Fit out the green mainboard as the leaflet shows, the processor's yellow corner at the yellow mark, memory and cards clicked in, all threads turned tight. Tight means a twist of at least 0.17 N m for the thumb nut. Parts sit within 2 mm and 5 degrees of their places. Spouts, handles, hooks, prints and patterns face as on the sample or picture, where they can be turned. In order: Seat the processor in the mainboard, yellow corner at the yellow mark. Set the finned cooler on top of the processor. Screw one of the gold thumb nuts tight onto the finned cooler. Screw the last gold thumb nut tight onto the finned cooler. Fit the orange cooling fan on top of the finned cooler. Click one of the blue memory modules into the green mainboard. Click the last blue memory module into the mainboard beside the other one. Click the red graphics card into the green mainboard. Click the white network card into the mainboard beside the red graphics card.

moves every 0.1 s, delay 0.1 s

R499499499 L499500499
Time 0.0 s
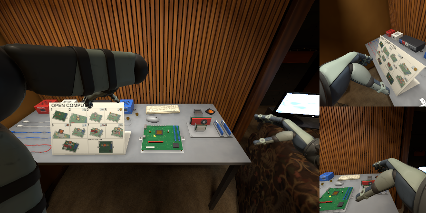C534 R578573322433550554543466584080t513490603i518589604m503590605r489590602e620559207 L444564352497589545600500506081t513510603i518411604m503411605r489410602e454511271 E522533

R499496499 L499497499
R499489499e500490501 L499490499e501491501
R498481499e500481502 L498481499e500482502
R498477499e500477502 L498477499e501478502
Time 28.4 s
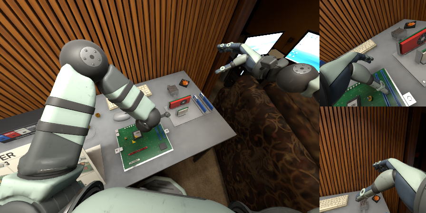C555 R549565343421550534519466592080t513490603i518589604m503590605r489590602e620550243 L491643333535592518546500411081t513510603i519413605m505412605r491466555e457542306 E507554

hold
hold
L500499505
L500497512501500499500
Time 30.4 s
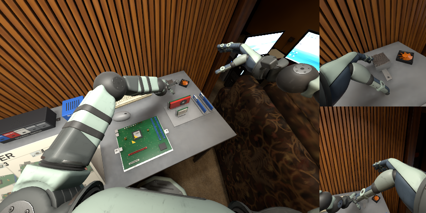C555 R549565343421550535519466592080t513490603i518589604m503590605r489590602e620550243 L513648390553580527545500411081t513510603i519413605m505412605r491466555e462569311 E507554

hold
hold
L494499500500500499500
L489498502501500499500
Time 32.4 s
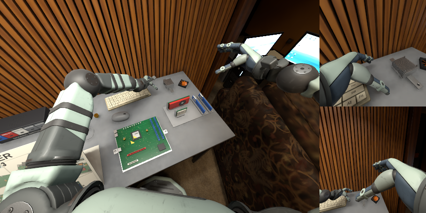C555 R550564343421551535518466592080t513490603i518589604m503590605r489590602e623550244 L488646398561574528541501409081t513510603i519413605m505412605r491466555e444567314 E507554

B522460499
L503499499500500500500 B518467499
B510482500
hold
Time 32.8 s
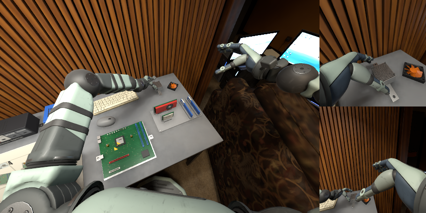C555 R548566342420550534519467592080t513490603i518589604m503590605r489590602e616550241 L486646396560575527540501409081t513510603i519413605m505412605r491466555e437566311 E507554

hold
hold
hold
hold
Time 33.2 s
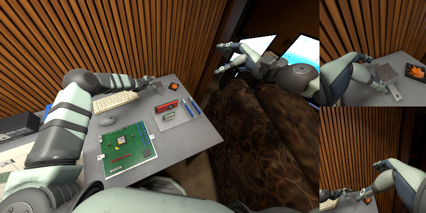C555 R549564343421551535519466592080t513490603i518589604m503590605r489590602e622550243 L488646397561574528541501409081t513510603i519413605m505412605r491466555e442566313 E507554

hold
hold
hold
hold
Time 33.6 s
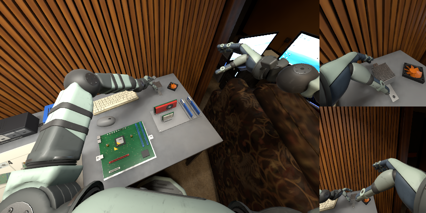C555 R549565343421550534519466592080t513490603i518589604m503590605r489590602e620550243 L487646397561574528541501409081t513510603i519413605m505412605r491466555e441566313 E507554

hold
L502502500t500496502i500503501m500503500
L503506501t500494501i500505500m500504499
L505510503t500495501m500504500
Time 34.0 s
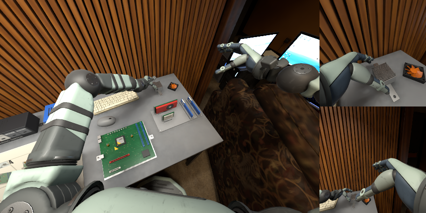C555 R549565343421550534519466592080t513490603i518589604m503590605r489590602e620550243 L488647397561574527541501409079t513507604i519416606m505414605r491466555e442568313 E507554

L506514505i501503499m500505500
L507516506
L507515506
L505511504t500501500i500502500
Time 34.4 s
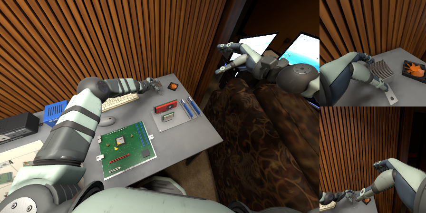C555 R549565343421550534519466592080t513490603i518589604m503590605r489590602e620550243 L491654400561574527540500409072t513504605i520419605m505419605r491466555e447576313 E507554

L503507502t500495501i499504501m500504500r500500499
Lt500501499i500499500m500499500r501500500
Lt500500499i500498500m500499500
Lt500501499r500500501
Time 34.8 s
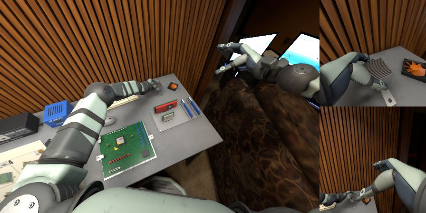C555 R549565343421550534519466592080t513490603i518589604m503590605r489590602e620550243 L492656401561574527540501409070t513502605i520420605m505419605r492466555e449579313 E507554

hold
Lt500498500i500502500m500502500
Lt500495500i500505500m500505500
Lt500495500i500505500m500505500
Lt500495500i500505500m500505500
Lt500495500i500506500m500505500
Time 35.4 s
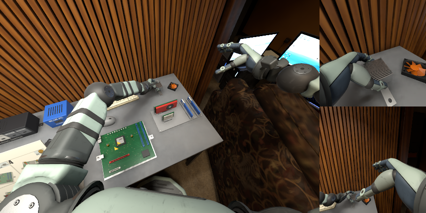C555 R549565343421550534519466592080t513490603i518589604m503590605r489590602e620550243 L492656401561574527540501409061t513498604i520424605m505424605r491466556e448579313 E507554

Lt500495500i500505500m500505500
Lt499500500i500501500m500502500
Lt500488500i500506500m500505499r500500499
Lt501475498i499511500m500510499r500500497
Lt502466494i499516499m500515497
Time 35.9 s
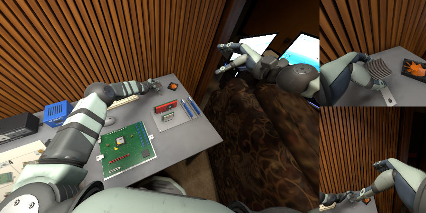C555 R549565343421550534519466592080t513490603i518589604m503590605r489590602e620550243 L492656401561574527540501409055t513495605i520427605m505427605r491466554e449579313 E507554

hold
Lt502467494i499518498m500516497r500500498
Lr500500498
Lm499517497r500500498
hold
Lt503467493r500500498
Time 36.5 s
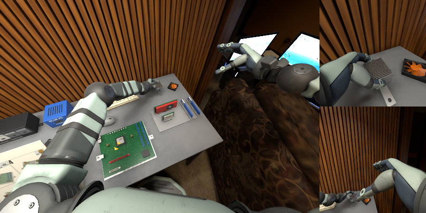C555 R549565343421550534519466592080t513490603i518589604m503590605r489590602e620550243 L492656401561574527540501409054t513494605i520428605m505427605r491466550e448579313 E507554

hold
hold
Lr500499498
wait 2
L499497499
L499494498500501500500r500499499
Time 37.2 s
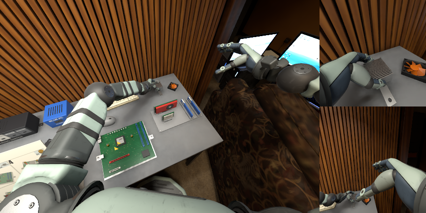C555 R549565343421550534519466592080t513490603i518589604m503590605r489590602e620550243 L492656401561575527540501409054t513494605i520428605m505427605r491465547e448579313 E507554

L497489495500502500500
L495486490501504500500
L491486483501508499500
L487487476500512499500
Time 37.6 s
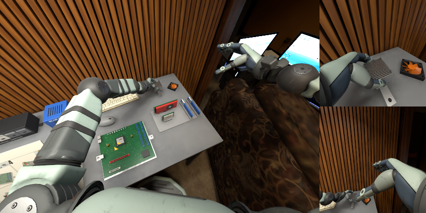C555 R549565343421550534519466592080t513490603i518589604m503590605r489590602e620550242 L491652397563574523534501406054t513494605i520428605m505427605r491464547e443572313 E507554

L482489469500515500500
L481492464500517500500
L480493462500518500500
L480493462500519500500
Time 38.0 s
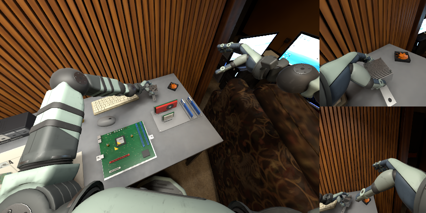C555 R549565343421550534519466592080t513490603i518589604m503590605r489590602e621550243 L483648382566575508510501401054t513494605i520428605m505427605r491464547e430563311 E507554

L481493461500519500500
L481493461500519500500
L481493462500519500500
L481493462500519500500
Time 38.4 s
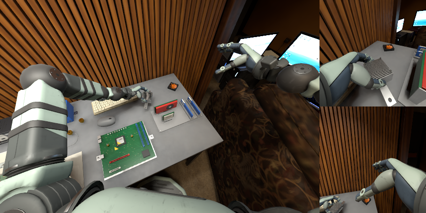C555 R549565343421550534519466592080t513490603i518589604m503590605r489590602e621550243 L475646365566575489482501402054t513494605i520428605m505427605r491464547e419558307 E507554

L481493462500519500500
L481494462499519500500
L481494461499519500500
L481494461500519500500
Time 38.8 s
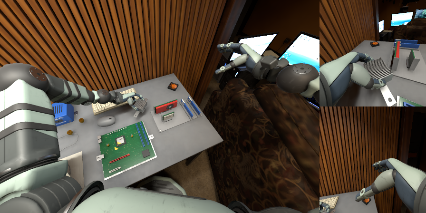C555 R549565343421550534519466592080t513490603i518589604m503590605r489590602e621550243 L467643347560575471455501410054t513494605i520428605m505427605r491464547e412554302 E507554

L481494462500518499500
L482495462499518500500
L482496461500519500500
L482497461500519500500
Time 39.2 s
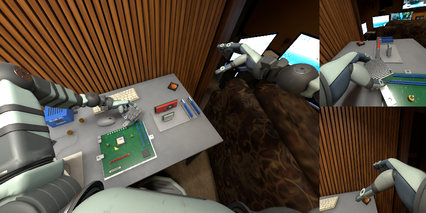C555 R549565343421550534519466592080t513490603i518589604m503590605r489590602e621550243 L459641330550574456432501426054t513494605i520428605m505427605r491464547e409551299 E507554

L482498462499519500500
L483497462499518500500
L484499463500517500500
L486501467500516500500
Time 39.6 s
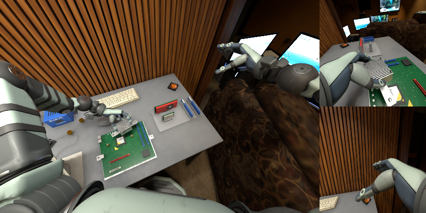C555 R549565343421550534519466592080t513490603i518589604m503590605r489590602e621550243 L451641314536574444415502447054t513494605i520428605m505427605r491464547e409548298 E507554

L488503474500513500500
L492505481500509500500
L496506489
L498505495499502501500
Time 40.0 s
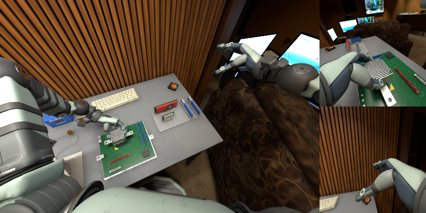C555 R549565343421550534519466592080t513490603i518589604m503590605r489590602e621550243 L447643305528574439409502459054t513494605i520428605m505427605r491464547e410548299 E507554

hold
L500500500500500500500
hold
L500499499
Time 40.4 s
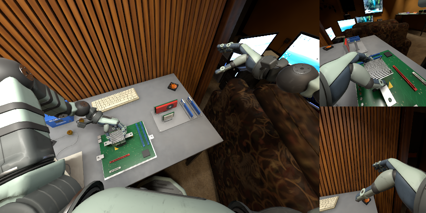C555 R549565343421550534519466592080t513490603i518589604m503590605r489590602e621550243 L447644305527574439408501460054t513494605i520428605m505427605r491464547e411549300 E507554

hold
L500499500
L500500500500500501500
L500502500
L500503500
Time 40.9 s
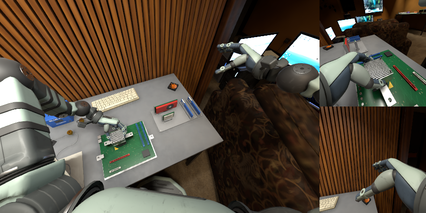C555 R549565343421550534519466592080t513490603i518589604m503590605r489590602e621550243 L447644305527574439408500460054t513494605i520428605m505427605r491464547e411549300 E507554

L500504500
L500504499
L500504499
L500504499
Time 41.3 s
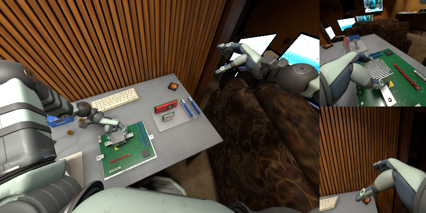C555 R549565343421550534519466592080t513490603i518589604m503590605r489590602e621550243 L447647305527574439408500460054t513494605i520428605m505427605r491464547e411551301 E507554

L500504499
L500504499
L500504499
L500503499
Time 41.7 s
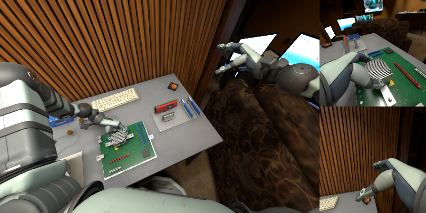C555 R549565343421550534519466592080t513490603i518589604m503590605r489590602e621550243 L447649305527574439408500460054t513494605i520428605m505427605r491464547e411553301 E507554

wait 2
Lt501483499i499509500m500508499
Lt499500500i500501500m500501500
Lt500501500i500499500m500499500
L499498499
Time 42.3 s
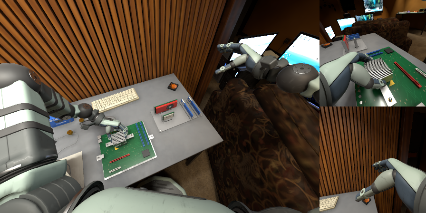C555 R549565343421550534519466592080t513490603i518589604m503590605r489590602e621550243 L447649305527574439408500460057t513496605i520427605m505427605r491464547e411554301 E507554

L499493499t500499500i500499500m500499500
L500487498t501500500i500499500m500499500
L500480498t500504500i500495500m500495500
L500476499t500507500i500494500m500494500r500501504
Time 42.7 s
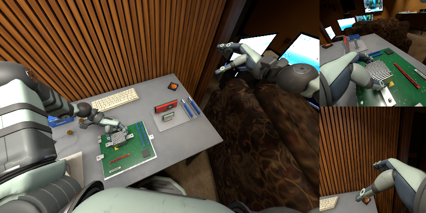C555 R549565343421550534519466592080t513490603i518589604m503590605r489590602e621550243 L447645305527574439408500460059t513497605i520425605m505425605r491464547e411549300 E507554

L500479499t499504500i500496500m500496500r500501505
L500484499t499500500i499500500m500499500r500500505
L500491499m500501500r500501505
Li500501500
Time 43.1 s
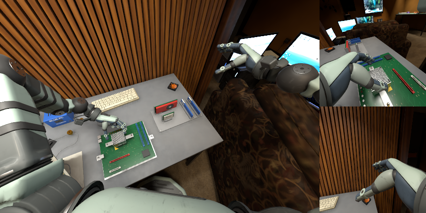C555 R549565343421550534519466592080t513490603i518589604m503590605r489590602e621550243 L447637305527574439408500460068t513501605i520421605m505420605r491465552e411543297 E507554

Lt500499500r500501503
hold
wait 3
L500500500
hold
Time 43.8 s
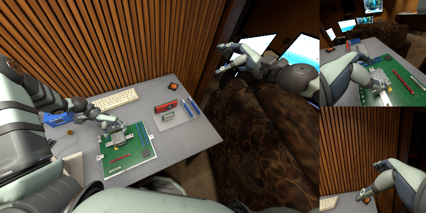C555 R549565343421550534519466592080t513490603i518589604m503590605r489590602e621550243 L447637305527574439408500460066t513500605i520421605m505421605r491466556e411543297 E507554

hold
hold
L496498500501499501500t500497500i500503500m500503500
L492496502502496502500t500494500i500505500m500507500
L485495505504493504500t500496500i500505500m500505500
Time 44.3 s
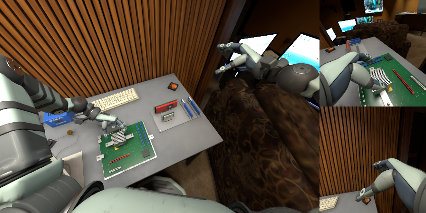C555 R549565343421550534519466592080t513490603i518589604m503590605r489590602e621550243 L446637306527575440409499459063t513498605i520423605m505423605r491466556e411542296 E507554

L479496508505491505500t500496500i500505500m500505500
L473498511506488507500t500496500i500505500m500505500
L469500513507486508500t500496500m500504500
L468503513507485509500t500498500i500501500m500501500
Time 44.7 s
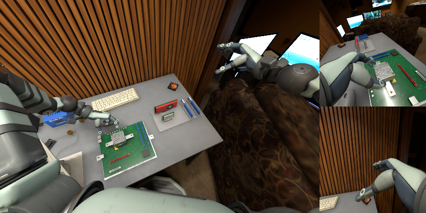C555 R549565343421550534519466592080t513490603i518589604m503590605r489590602e621550243 L436636311529582450417495444051t513493605i520429605m505430605r491466556e407537291 E507554

L468506513507485509500t501488499i499506500m500506499r500500498
L469507513507485509500t500499500i500501500m500501500r501500500
L469507513508486509500t500501500m500499500r500500501
L469506513508486508500r500500501
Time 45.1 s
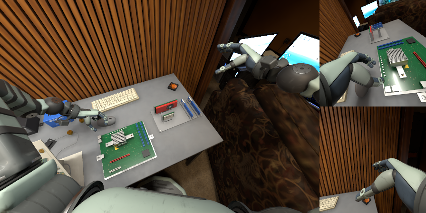C555 R549565343421550534519466592080t513490603i518589604m503590605r489590602e621550243 L422639317527590466433492426042t513488604i520433605m505433605r492466555e404536288 E507554

L469507513507485508500
L469507513507485509500
L469507514508485509500
L469507514508485509500
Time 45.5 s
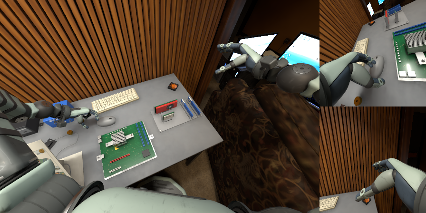C555 R549565343421550534519466592080t513490603i518589604m503590605r489590602e621550243 L408642324520596482452494413047t513490605i520431605m505431605r492466556e401537285 E507554

L470507513507486509500
L470507513507486509500
L470507513507485508500
L473506512507487508500
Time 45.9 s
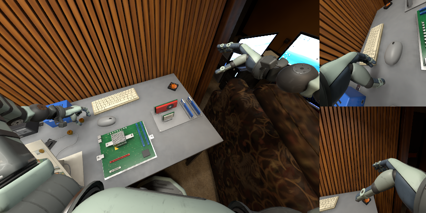C555 R549565343421550534519466592080t513490603i518589604m503590605r489590602e621550243 L394646331510599496473499404047t513490605i520431605m505431605r492466556e398539284 E507554

L478505510506489507500
L485503506504492505500
L491501504503496503500
L496500501
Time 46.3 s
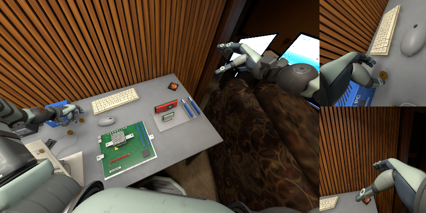C555 R549565343421550534519466592080t513490603i518589604m503590605r489590602e621550243 L385648335501600504487504401047t513490605i520431605m505431605r492466556e397541284 E507554

L499500499500499500500
hold
hold
hold
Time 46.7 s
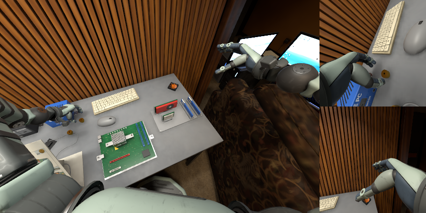C555 R549565343421550534519466592080t513490603i518589604m503590605r489590602e621550243 L384648335501600504489505401047t513490605i520431605m505431605r492466556e397541285 E507554

hold
L501499499
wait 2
L501501499t500498500i500502500m500502500
L501505499t500494500i500505500m500505500
L500510499i500505500
L499514500t500495500i500505500m500505500
